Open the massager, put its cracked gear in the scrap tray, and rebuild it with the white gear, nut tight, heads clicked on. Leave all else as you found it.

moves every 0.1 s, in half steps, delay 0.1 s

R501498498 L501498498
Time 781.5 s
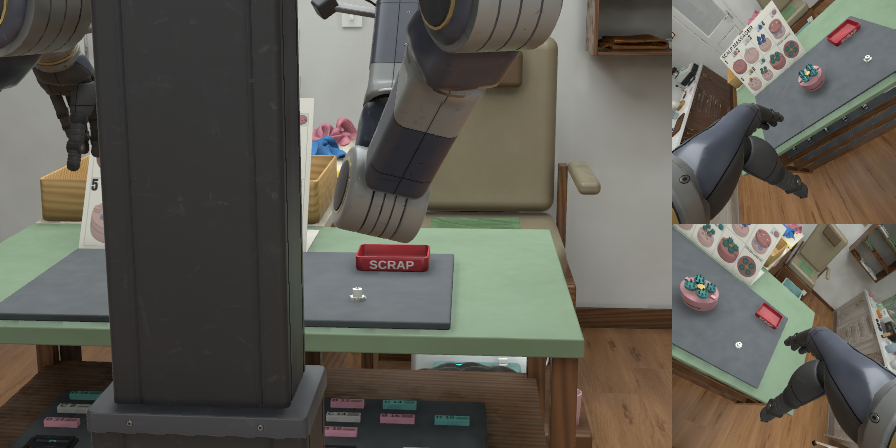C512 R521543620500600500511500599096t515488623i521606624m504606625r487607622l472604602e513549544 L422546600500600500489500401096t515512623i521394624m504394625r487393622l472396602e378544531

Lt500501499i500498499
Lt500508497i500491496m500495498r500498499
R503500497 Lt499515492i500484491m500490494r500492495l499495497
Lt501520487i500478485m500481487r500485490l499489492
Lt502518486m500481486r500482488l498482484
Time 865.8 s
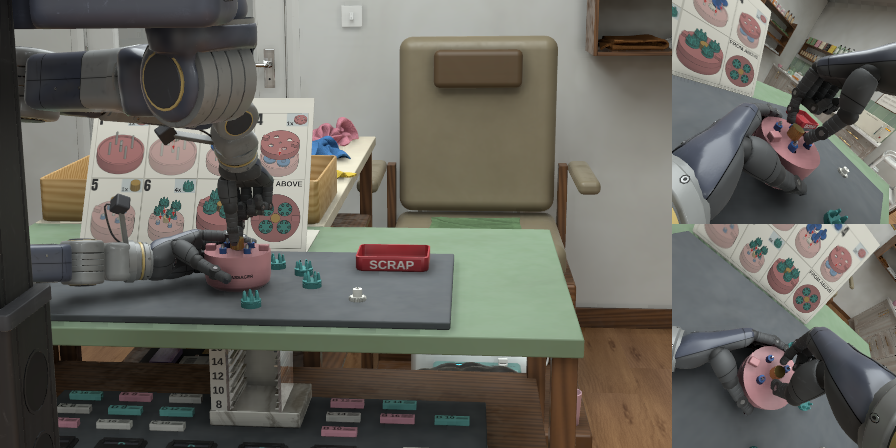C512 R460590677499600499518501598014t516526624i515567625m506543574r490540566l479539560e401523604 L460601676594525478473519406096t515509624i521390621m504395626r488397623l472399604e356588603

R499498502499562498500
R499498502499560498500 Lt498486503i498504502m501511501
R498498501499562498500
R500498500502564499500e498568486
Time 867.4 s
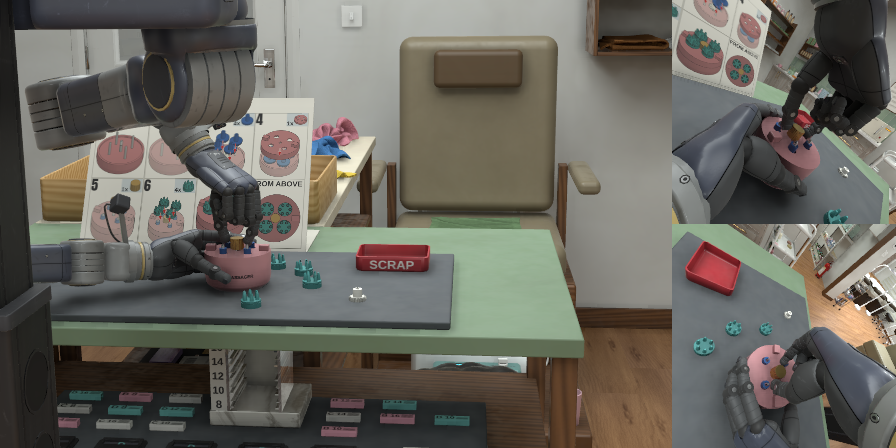C512 R460591677500600500588500453014t515527625i515567625m506543574r490540566l479539560e412534614 L460601676594525478473519406096t514510624i521389621m504395626r488397623l472399604e356588603

hold
Rt500506500i500495500
Rt500501500i500499500
Rt500506498i500494498m500500499l500500499
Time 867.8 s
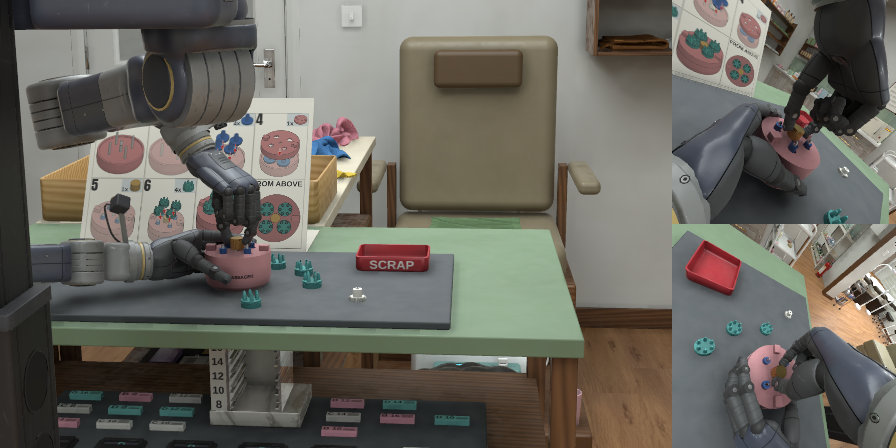C512 R460591677500600500588500453007t515532625i515563625m506543574r490540566l479539559e412534615 L460601676594525478473519406096t514510624i521389621m504395626r488397623l472399604e356588603

Rt500511497i501490497m500500497r500500497l500500497
Rt501514496i502487496l501500497
Rt501513496m500500497r500500497
R499498498500472500500t502514496i502487496m500500497r500500497l501501497
R499500498501430502500m500500497r500500497e453512447 Lt499485503m500511501r500503500
R499498496501404502500t501513496m500500497r500500497
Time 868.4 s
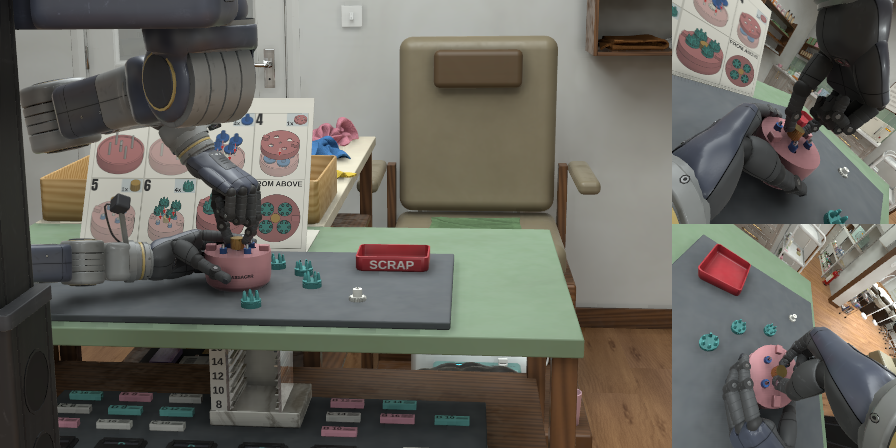C512 R460591677499600500594500467006t515533625i515563625m506544570r490540562l479539556e411535613 L460601676594525478473519406096t515510624i521389621m504395626r488397623l472399604e356588603

R499498496502398499500m500500497r500500497l500500498e450508429
R499498498502404499500
R500498500502412499500m500500497r500501497l500500498e471482459 Lr500505501
R500498500502418499500
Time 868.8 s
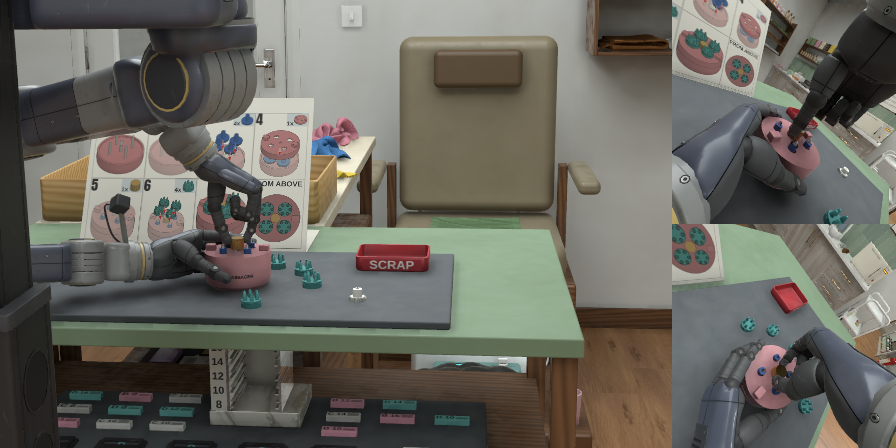C512 R460591677499600499592501539005t516533625i515563625m506544567r491540559l479540553e400536598 L460601676594525478473519406096t515509624i521389621m504395626r488397623l472399604e356588603

R499498498502424499500m500500497l500501498e491460497
R501500498502428499500e498468507
R501500498500430500500m500501498r499501499
R501498498499430498500
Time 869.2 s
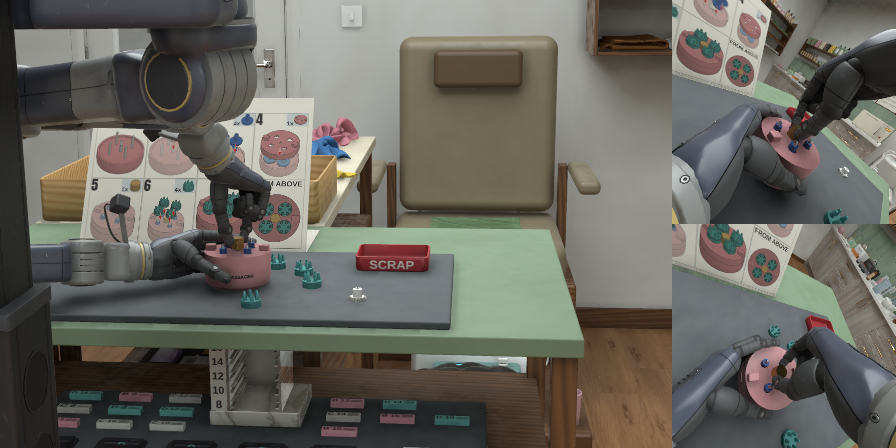C512 R460591677499600499557501582006t516533625i515563625m506544563r491540557l479541551e397529596 L460601676594525478473519406096t515509624i521389621m504395626r487397623l472399604e356588603

R502498499502428499500r499502499l500501500
R502498499502422499500
R502498499500410500500
R500500500501400502500e563524573
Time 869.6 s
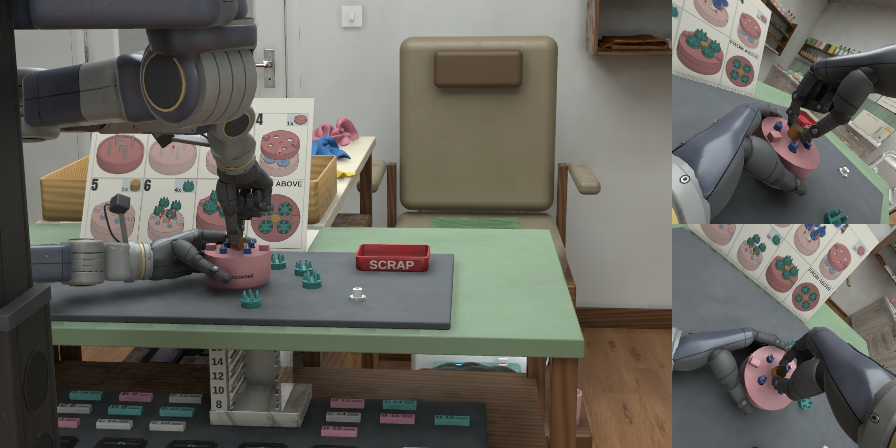C512 R460591677500600499504501600006t516533625i515563625m506545563r490542556l478542551e401531603 L460601676594525478473519406096t515509624i521389621m504395626r487397623l472399604e356588603

R500500500501396502500
R500498500501394502500e579516570
R499500498501394502500
R499500498501396502500e583512555
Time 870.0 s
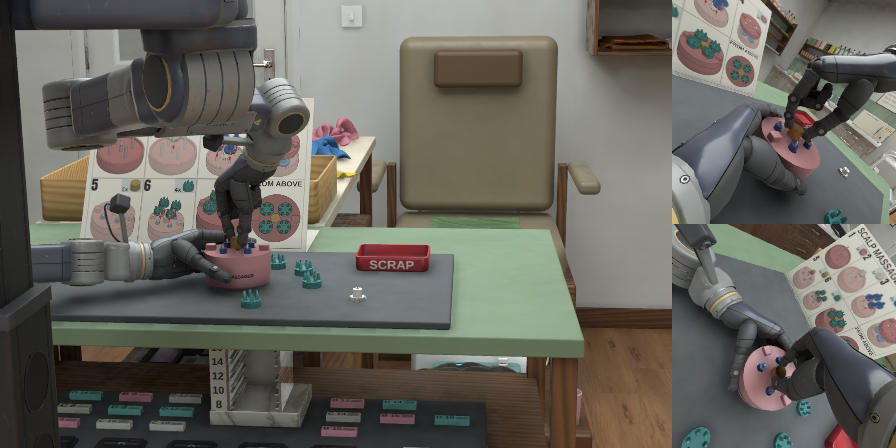C512 R460591677500600500432500574007t516532625i515562625m506545563r490542556l478542551e416536617 L460601677594525478473519405096t515509624i521389621m504395626r487397623l472399604e356588603

R499500496499396502500
R499500498498394501500
R499500496498394501500t498514495e570502531
R499500496498408501500t498509497i501492498e552474528
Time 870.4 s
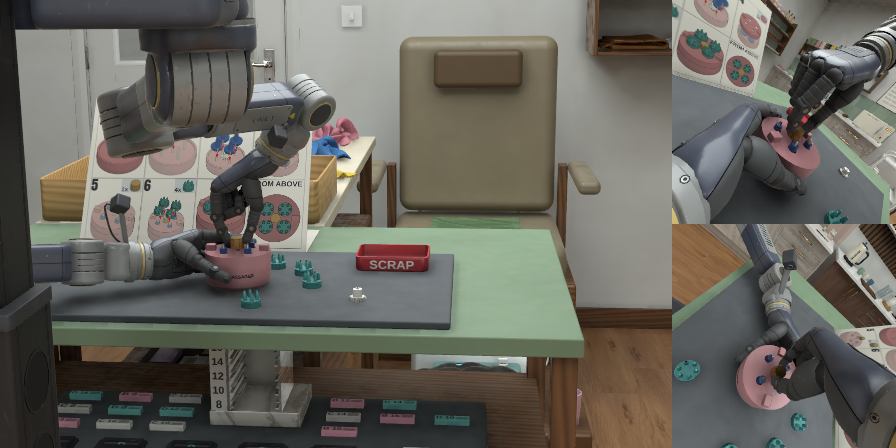C512 R460591677500600500400500504006t517532625i515562625m506545563r490542556l478542551e432539627 L460601677594525478473519405096t515509624i521389621m504395626r487397623l472399604e356588603

R499498496500448500500t499502500i500498500
R499498496500484500500t501499500i500501500
Rt501498500i500502500
Rt500497500i500504500
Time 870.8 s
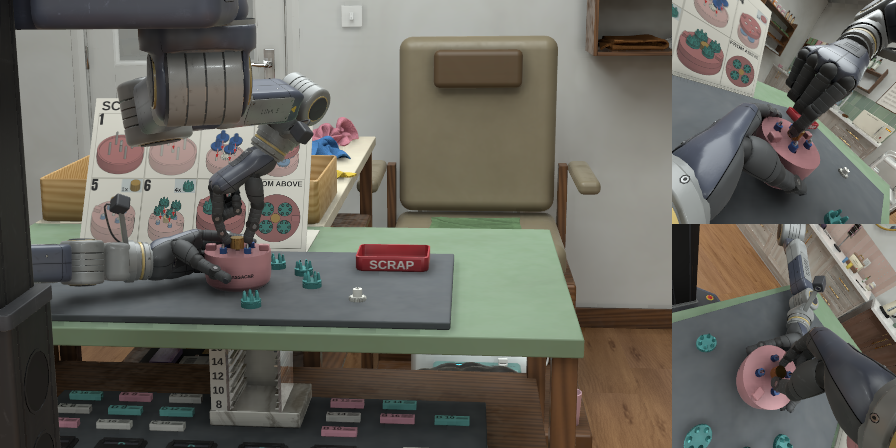C512 R460591677500600500404500471009t516530625i515563625m506545563r490542556l478542551e438536630 L460601677594525478473519406096t515509624i521389621m504395626r487397623l472399604e355588603

Rt500497500i500504500
Ri500502500
Rt500497500m500499504r500498502l500499502
Rt499499500m500498507r500498506l500499503
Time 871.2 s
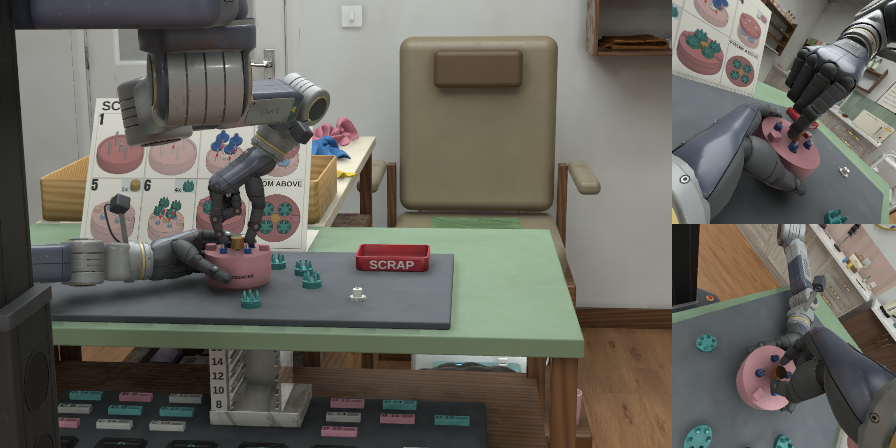C512 R460591677500600500404500471014t516527625i515567625m506545563r490542556l478542551e438536630 L460601676594525478473519406096t515509624i521389621m504395626r487397623l472399604e356588603

Rm500499509l501497504
Rl501499505
Rm500501504r500500502l500500503
Rm500500502r500500502l500500503
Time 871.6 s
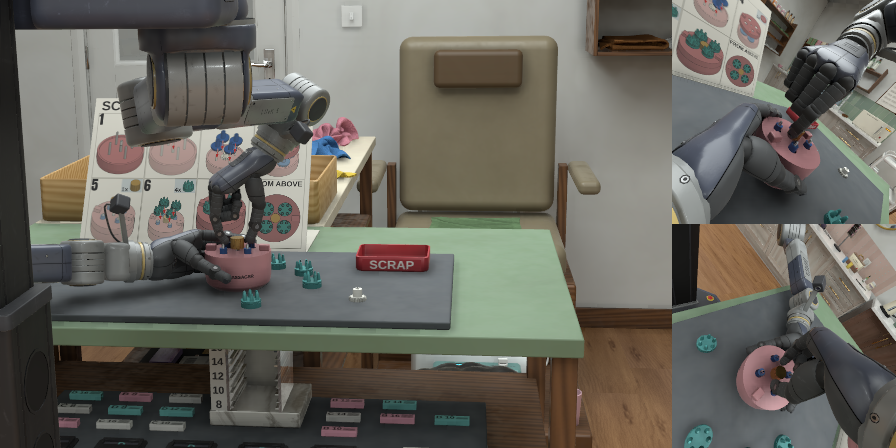C512 R460591677500600500404500471014t516526625i515567625m506543572r490540562l479539556e438536630 L460601676594525478473519406096t515509624i521389621m504395626r487397623l472399604e356588603

Rm500500502r500500502
Ri500501500r500500502
R501498498500504500500r500500502l501500501
R502496499500516500500r500500502e496490501
R502494499500536500500
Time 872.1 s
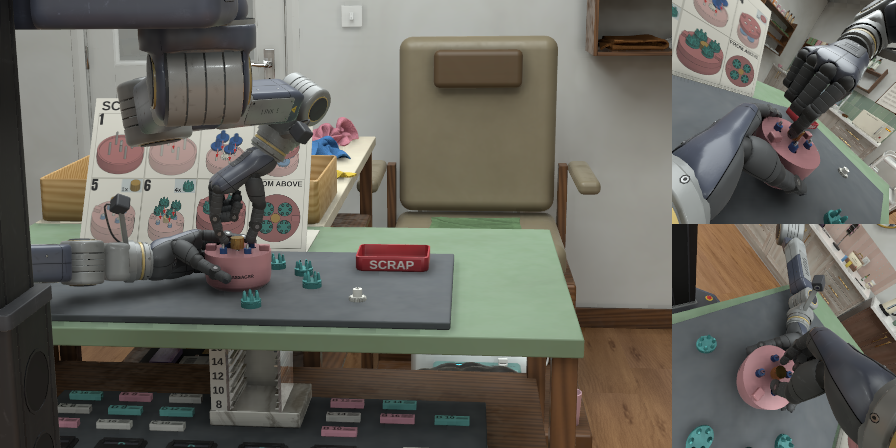C512 R460591677500600500403500474014t516526625i515568625m507543574r490540565l479539559e438536630 L460601676594525478473519406096t515509624i521389621m504395626r487397623l472399604e356588603

R499494498500568500500
R499496498500596500500e446482481
R499498498500606500500
R499500498500606500500e428480463
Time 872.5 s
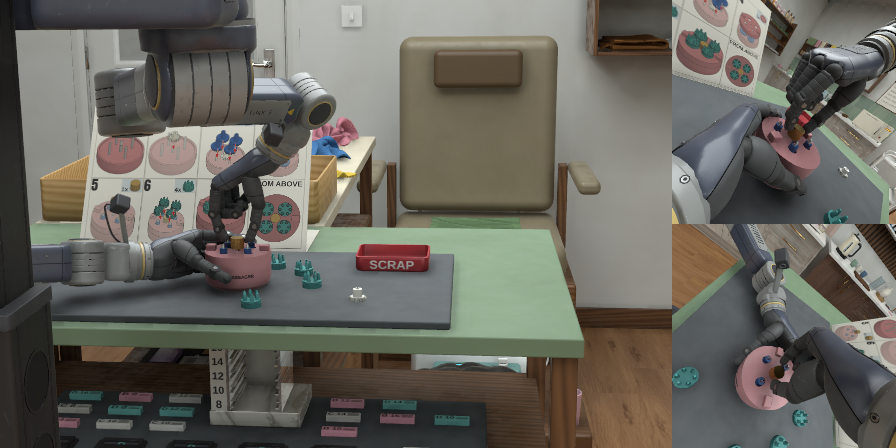C512 R460590677499600500405499531014t516526625i515568625m507543574r490540566l479539559e431533628 L460601676594525478473519406096t515509624i521389621m504395626r487397623l472399604e355588603

R499500498499606498500
R501498498498606499500e423484444
R501498498499606498500e422482434
R500498500499604498500
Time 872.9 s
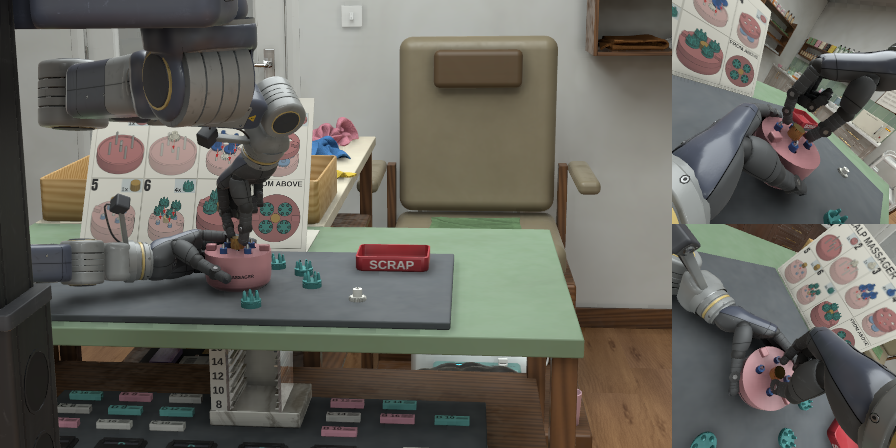C512 R461590677499600499457501590014t516526625i515568625m507543574r490540566l479539559e414529618 L460601676594525478473519406096t515509624i521389621m504395626r487397623l472399604e356588603

R499498498499596498500e438482431
R499498498501588498500e454460445
R498498501501578498500
R499498502499568498500
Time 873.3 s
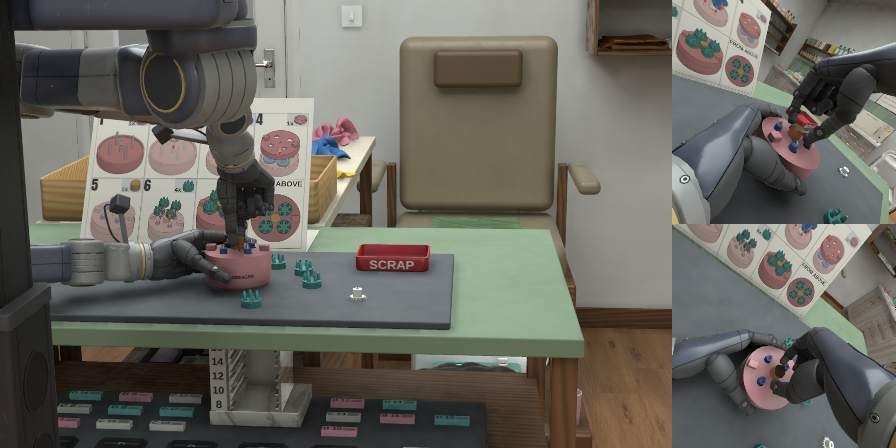C512 R461590676498600499527501596014t516526625i515568625m507543574r490540566l479539559e401523603 L460601676594525478473519406096t515509624i521389621m504395626r488397623l472399604e356588603

R499498502499562498500
R499498502499562498500
R498498501499564498500
R500500500500566500500e503574491
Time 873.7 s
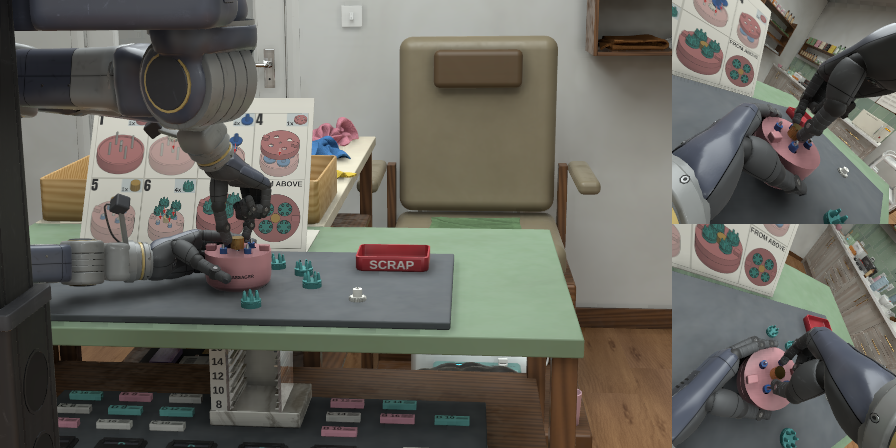C512 R460590677499600499568501573014t515527625i515568625m507543574r490540566l479539559e397522597 L460601676594525478473519406096t515509624i521389621m504395626r488397623l472399604e356588603

R502500499500572500500e518592503
R501502498500584500500
R501502498500596500500
R502500499498604501500
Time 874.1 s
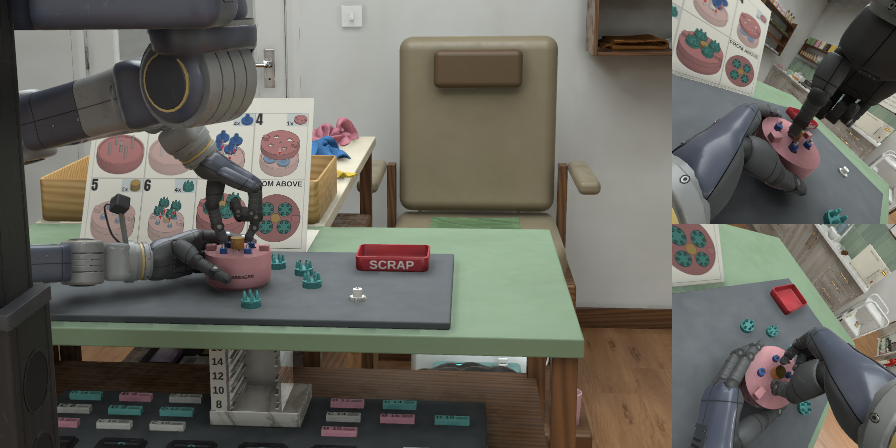C512 R460590677499600500597501522014t515527625i515568625m507543574r490540566l479539559e400538598 L460601676594525478473519406096t515509624i521389621m504395626r488397623l472399604e356588603

R502500499498602501500e561482584
R504500499500576500500e550472569
R502500499501546502500
R499502498501522502500 Lt497486503i499505502
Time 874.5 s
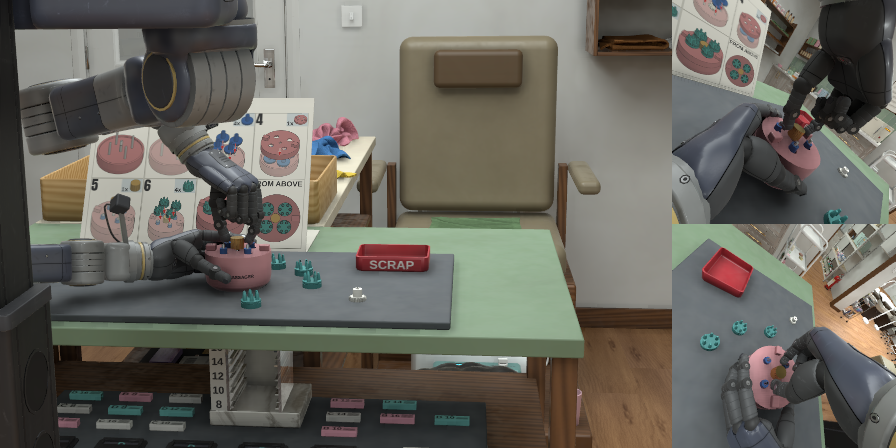C512 R461590677501600499591499460014t515527625i515568625m507543574r490540566l479539559e410535612 L460601676594525478473519406096t515510624i521389621m504395626r488397623l472399604e356588603

hold
hold
Rt500506500i500496500
Ri500495500
Rt500506500
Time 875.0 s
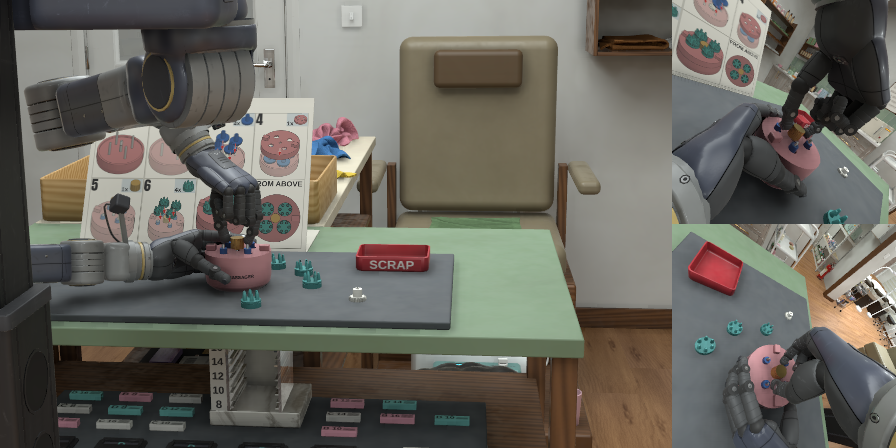C512 R460591677500600499589500454013t515527625i515567625m507543574r490540566l479539559e412535614 L460601676594525478473519406096t514511623i521389621m504395626r488397623l472399604e355588603

Rt500506500i500499500
Rt500504499i500496499
Rt500509497i501491497m500500498r500500498l500500499
Rt501513495i502486496m500500497r500500497l500500497
Rm500500497
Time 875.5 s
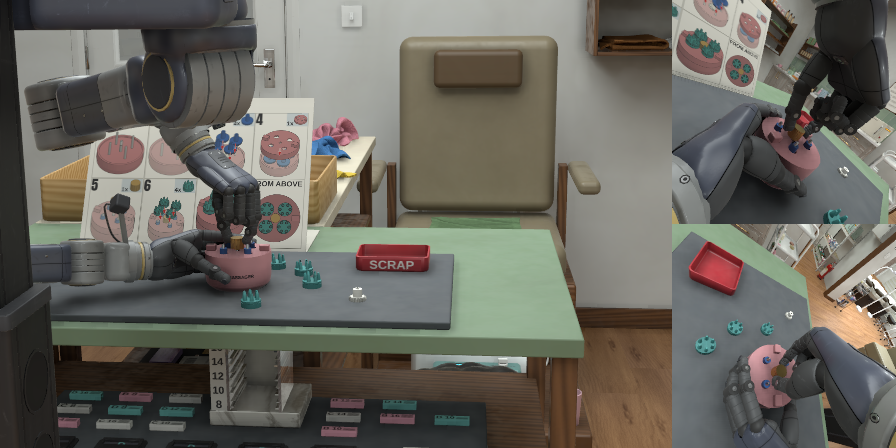C512 R460591677500600500589500454006t515533625i515564625m507543573r490540565l479539559e412535614 L460601676594525478473519406096t514511623i521389621m504395626r488397623l472399604e355588603

R501498498500494500500t501513496i502487496m500500497r500500497 Lt499485503
R501498498501456502500m500500497r500500497l501501498e472508471
R501498498501418502500m500500497l501501498e448512438
R499498498500400500500m500500497r500500497l501501498
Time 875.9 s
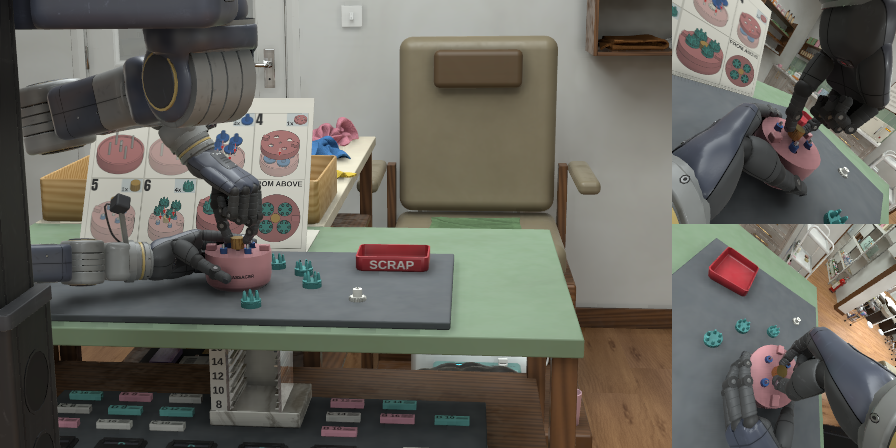C512 R460591677499600499597501476006t515533624i516563625m507544569r490540561l479540555e409535611 L460601676594525478473519406096t515510624i521389621m504395626r488398623l472399604e356588603

R499498498502398499500m500500497l500500498e456506436
R501498498502406499500m500500497r500501497l500500498
R502498499502414499500e477474471
R500498500502420499500m500501497r500501498l500501498
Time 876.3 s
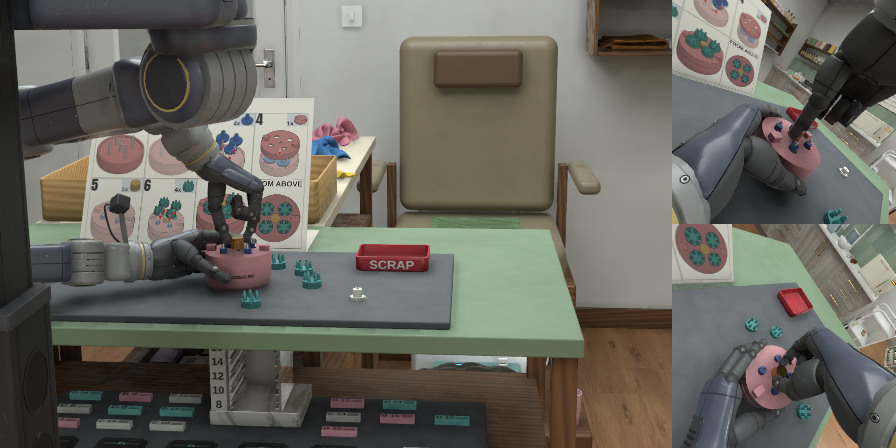C512 R460591677499600499589502546006t515533624i516563625m507544565r490540558l479540553e399536597 L460601676594525478473519406096t514509624i521389621m504395626r488397623l472399604e356588603

R502498499502426499500
R502498499499430498500e504480513
R502498499499430498500r500501499l500501499
R502498499502428499500
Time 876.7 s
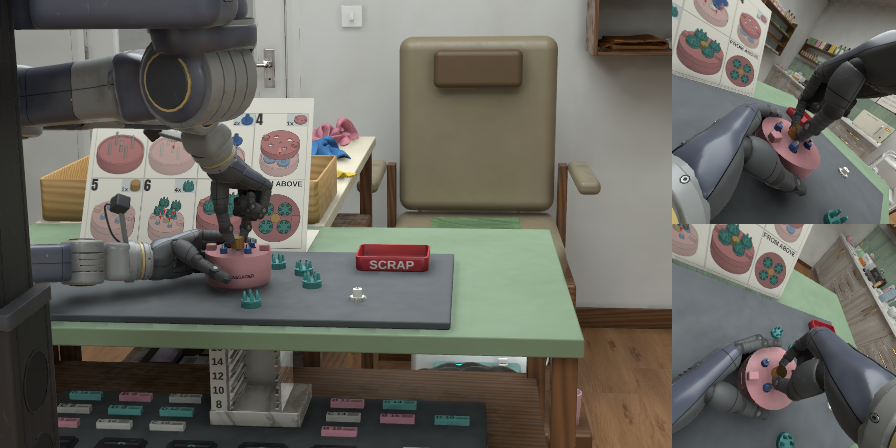C512 R460591677499600498551502586006t516532625i515563625m507545563r490541557l478541551e397529597 L460601676594525478473519406096t515509624i521389621m504395626r487398623l472399604e356588603

R502498499502426501500
R500500500501416502500r499502499
R500500500501404502500e558520570
R500498500501396502500
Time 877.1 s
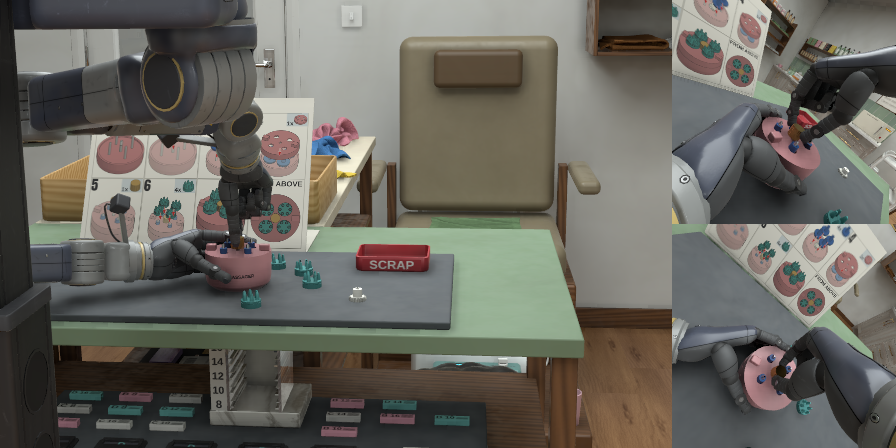C512 R460591677500600499494501600006t516532625i516562625m507545563r490543556l478542551e403532604 L460601676594525478473519406096t515509624i521389621m504395626r487397623l472399604e356588603

R500498500501394502500e578520573
R499500498501394502500e583514567
R499500498499394502500
R499500498499396502500e581514549
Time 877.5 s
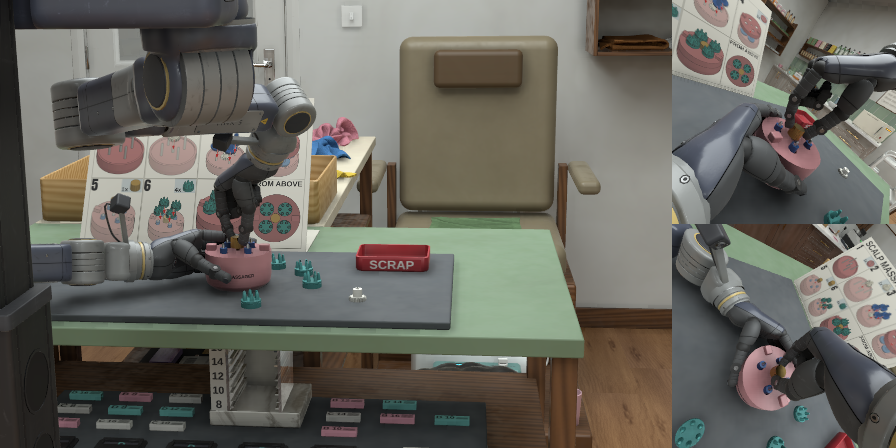C512 R461590677501600500425500566006t517532625i516562625m507545563r489543556l478542551e418536619 L460601677594525478473519405096t515509624i521389621m504395626r487398623l472399604e356588603

R499500496499396502500
R499500496498394501500t498514496e572508533
R498502494496396501500t498513496i501490497e564484531
R498500494496426501500t499506499i500495499e542472523
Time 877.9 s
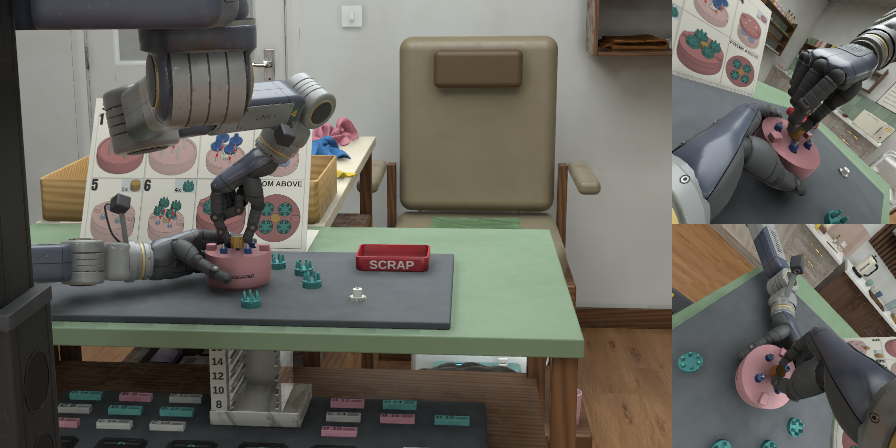C512 R461591678500600500400500494006t517532625i516562625m507545563r489543556l478542551e434538628 L460601677594525478473519406096t515509624i521389621m504395626r487398623l472399604e356588603

R499498496498468501500t501500500i500501500
Rt500498500i500502500
Rt500497500i500503500
R501500496t500497500i500503500
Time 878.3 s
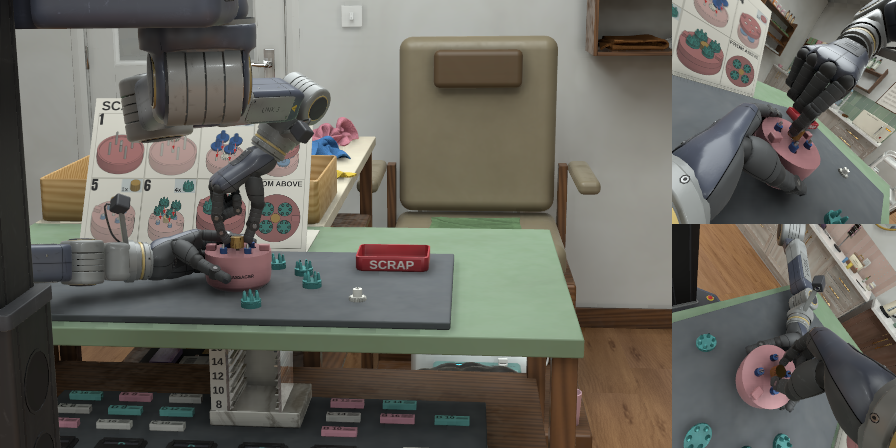C512 R460590677500600500404500471009t517530625i515565625m507545563r489543556l478542551e439535631 L460601677594525478473519406096t515509624i521389621m504395626r487398623l472399604e356588603

hold
Rt499497500i501500500m500499503r500499502l500499501
Ri500499500m500499506r501496504l501497503
Ri499500500r500499505l500499504
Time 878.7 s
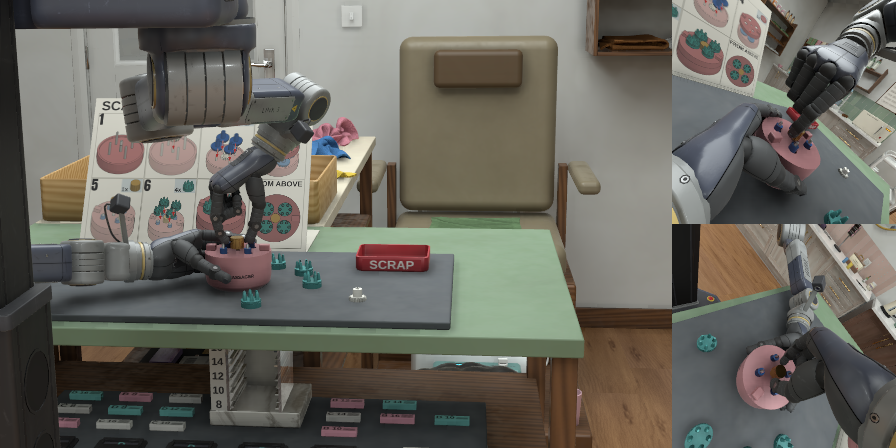C512 R460591677500600499404499471013t517527625i516567625m507544564r490543557l478541551e439535631 L460601677594525478473519406096t515509624i521389621m504395626r487398623l472399604e356588603

Rt499499499i499501500m499500506r500499503l500499503
Rm499500505r500501505l501499506
Rm500500505
Rt499500500m500500502
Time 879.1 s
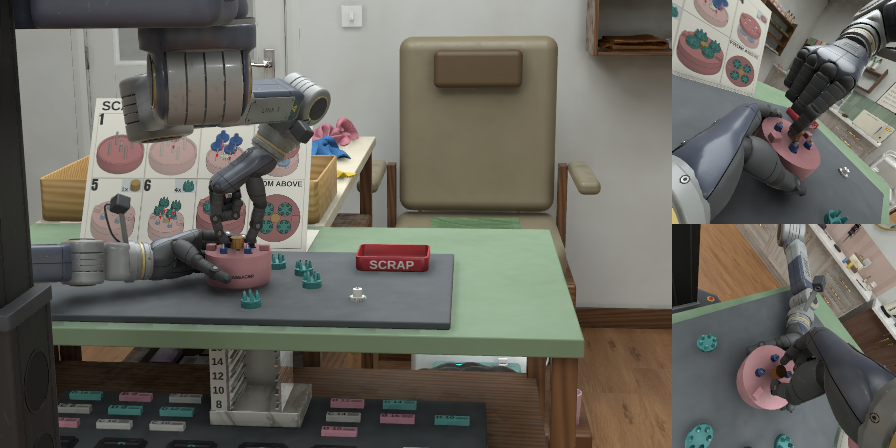C512 R460591677500600499404499471014t516526624i515568625m506543572r490541562l478539557e439535631 L460601677594525478473519406096t515509624i521389621m504395626r487398623l472399604e356588603

R499496498500510500500m500500502r500500502
R499494496502524499500
R499494496502546499500r500499501
R501496498500572500500r500499501e463488488
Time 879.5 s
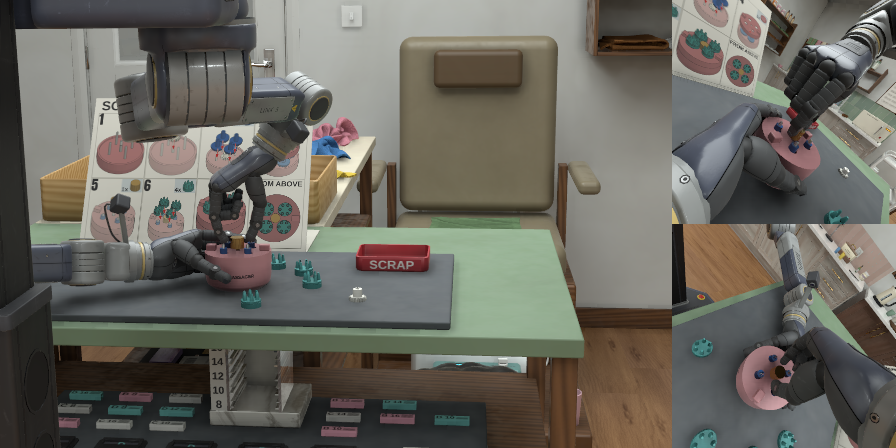C512 R460590677500600500401500484014t515526624i515568625m506543574r490541565l479539559e437535630 L460601677594525478473519406096t515510624i521389621m504395626r488398623l472399604e356588603

R501498498500584500500
R499500498500588500500e447486476
R499500498500588500500
R499498498500588500500e440480466
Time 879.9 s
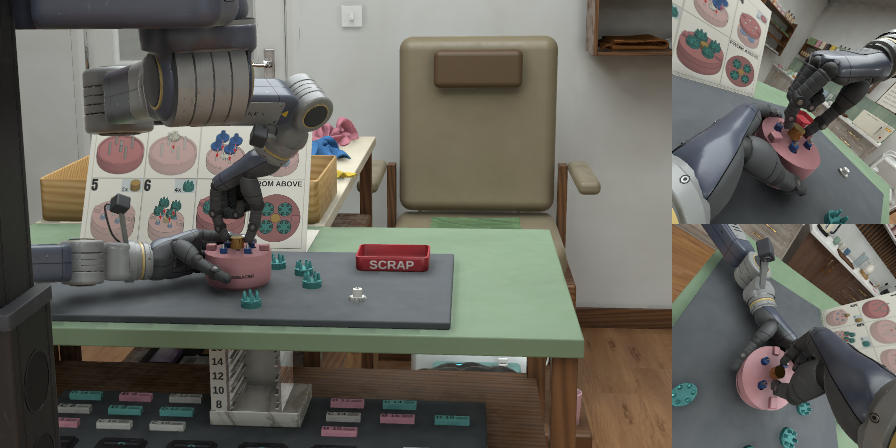C512 R460590677499600500411500546014t515526624i515568625m506543574r490540566l479539559e427532626 L460601677594525478473519406096t514509624i521389621m504395626r488398623l472399604e356588603

R499498498500588500500
R499498498499586498500e435484450
R499498498499586498500
R499498498499586498500e441486440
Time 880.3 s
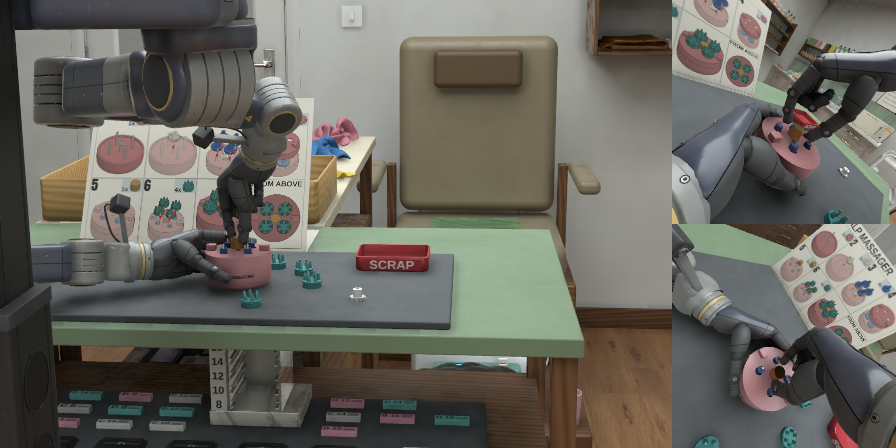C512 R460590677499600499459500591014t515526624i515568625m506543574r490540566l479539559e413528617 L460601677594525478473519406096t514509624i521389621m504395626r487398623l472399604e356588603

R501500498501570498500
R499502498502548499500
R500502500500526500500
hold
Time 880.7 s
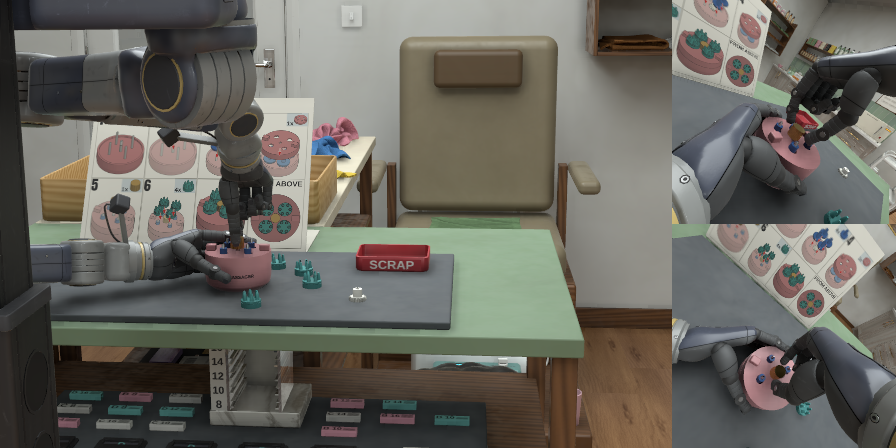C512 R460590677499600500505500600014t515526624i515568625m506543574r490540566l479539559e403526606 L460601677594525478473519406096t514509624i521389621m504395626r488397623l472399604e356588603

hold
Rt500501500i500499500
Rt500505500i500495500
hold
Rt500504500i500495500
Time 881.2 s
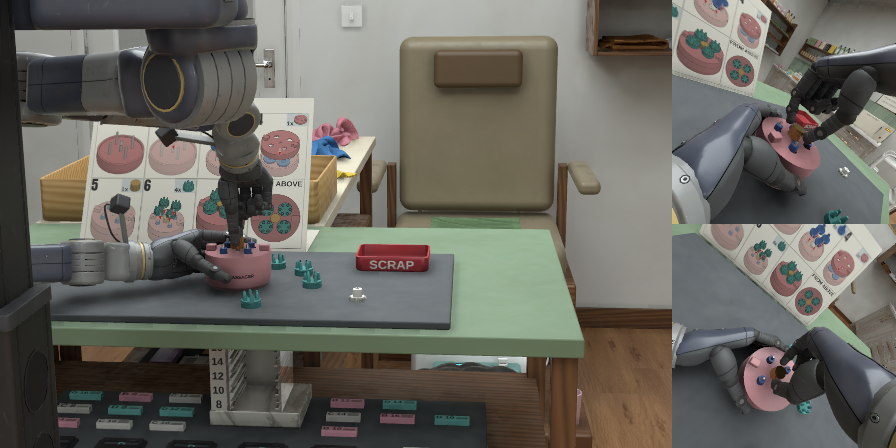C512 R460590677499600500506500600011t515528624i515566625m506543574r490540566l479539559e402526605 L460601677594525478473519406096t514509624i521389621m504395626r488397623l472399604e356588603

Rt500504500i501495500
Rt500499500i500499500
Rt501504499i501495499m500501499
Rt501509497i501491497m500500497r500500497l500501498
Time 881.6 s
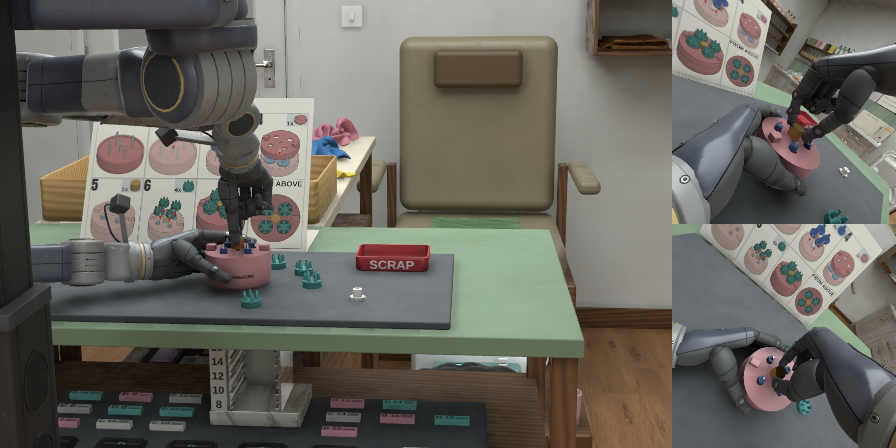C512 R460590677499600500506500600008t515530625i515563626m506543574r490540566l479539559e402526605 L460601677594525478473519406096t514509624i521389621m504395626r488397623l472399604e356588603

R501500498500498500500t502513496i502488496l501500497
R501500498500470500500t501512496m500500497r500500497e520502525
R501500498500430500500t501513496i502488496m500500497r500500497l501500497
R502500499500406500500m500500497r500500497e564520567
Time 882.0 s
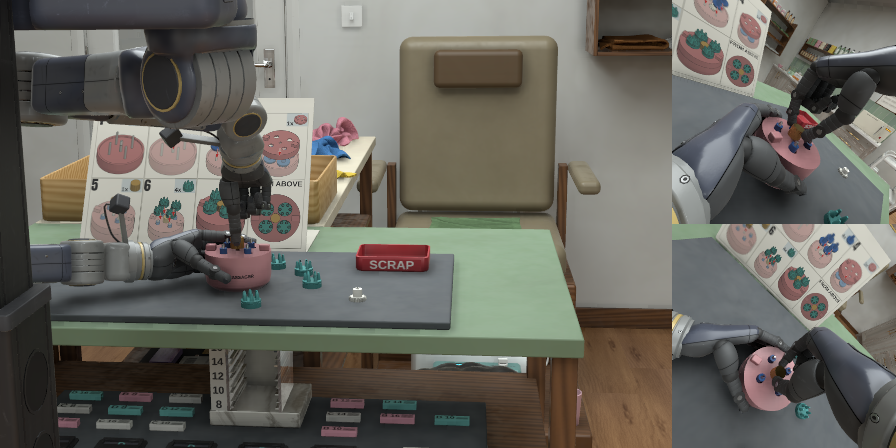C512 R460590677500600499489501599006t515531624i516562625m506543571r490540563l479539557e404526607 L460601676594525478473519406096t514509624i521389621m504395626r487397623l472399604e356588603

R502500499500398500500t501512497m500500497l500500498
R501500498501398502500m500500497r500500497l500500498e580516564
R501500496501398502500
R501498498501398502500m500500497r500501497l500501498e576518544
